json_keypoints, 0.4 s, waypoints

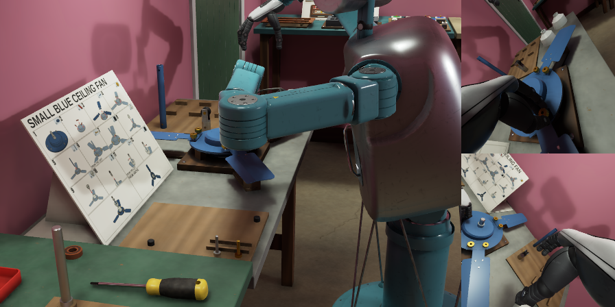R 468 -230 272, 0 0 -100, 97 26 0, 86, tips 15 -4 124, 21 97 125, 4 98 125. L 468 57 80, 0 0 -100, -50 87 0, 12, tips 15 -33 125, 25 -60 126, 6 -60 125. Base. Camera 146 1512 616, 22 -91 -36, -97 -23 -2
{"right": {"points": [467.2, -230.4, 392.5, 416.3, -244.3, 272.3, 519.0, -216.6, 272.7], "thumb": [14.8, -4.1, 124.1], "index": [21.0, 97.1, 125.3], "middle": [4.1, 97.6, 125.3]}, "left": {"points": [468.2, 57.0, 200.2, 460.2, 70.3, 80.2, 476.0, 42.8, 80.3], "thumb": [15.2, -33.1, 124.7], "index": [24.6, -60.0, 126.1], "middle": [6.4, -59.5, 124.9]}, "base": [0.0, 0.0, 0.000]}

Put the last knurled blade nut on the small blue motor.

{"right": {"points": [467.0, -230.3, 392.6, 415.9, -244.3, 272.4, 519.0, -216.5, 272.8], "thumb": [14.9, -4.5, 124.1], "index": [21.0, 96.5, 125.2], "middle": [4.2, 98.0, 125.3]}, "left": {"points": [469.5, 57.2, 198.5, 468.7, 66.9, 78.5, 469.8, 46.8, 78.5], "thumb": [16.4, -45.2, 120.7], "index": [22.5, -50.2, 123.1], "middle": [6.3, -57.0, 123.9]}}
